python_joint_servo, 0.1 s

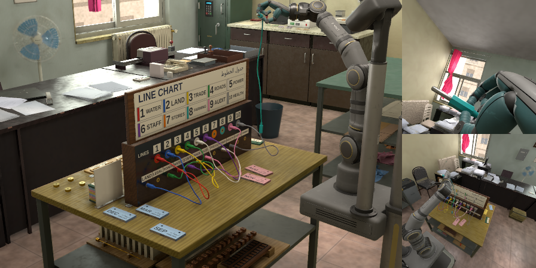R joints 20 -6 5 63 -112 -60 157, 453 90 695, 45 71 -54, 70 9 71, 2, tips 15 28 90, 15 49 91, 6 37 53. Torso joints 553. Base. Camera -797 1742 942, 65 -69 -32, -73 -68 -1
arm.servo_j([0.356, -0.105, 0.088, 1.099, -1.949, -1.051, 2.732])
arm.gripper.move(0.002)
arm.move_thumb(0.015, 0.028, 0.090)
arm.move_index(0.015, 0.049, 0.091)
arm.move_middle(0.006, 0.037, 0.053)
torso.move(0.553)
base.move(0.000, 0.000, 0.000)

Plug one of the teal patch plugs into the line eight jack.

arm.servo_j([0.355, -0.105, 0.089, 1.098, -1.950, -1.051, 2.732])
arm.gripper.move(0.000)
arm.move_thumb(0.018, 0.053, 0.073)
arm.move_index(0.021, 0.025, 0.071)
base.move(0.010, -0.041, 0.021)
